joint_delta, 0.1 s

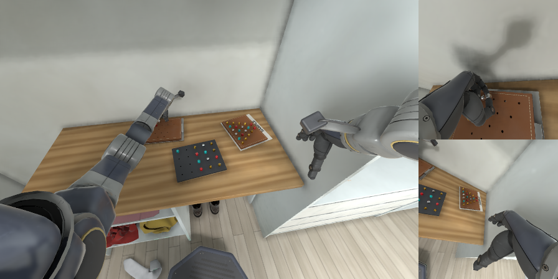R joints 58 94 -55 127 80 -100 64, 390 -181 297, 0 0 -100, 100 2 0, 96, tips 15 -12 123, 21 106 124, 4 106 125, -13 107 122, -28 104 102. L joints 19 66 -42 26 7 -64 59, 713 393 33, 0 0 -100, -60 -80 0, 2, tips 18 -34 106, 18 -57 108, 6 -45 62, -10 -43 56, -22 -42 51. Torso joints 561. Base. Camera 111 15 619, 65 13 -75, 19 -98 0

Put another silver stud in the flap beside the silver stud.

L500499500499499502501498t501490495i502509495m500501501r500500500l500500500 B500500500
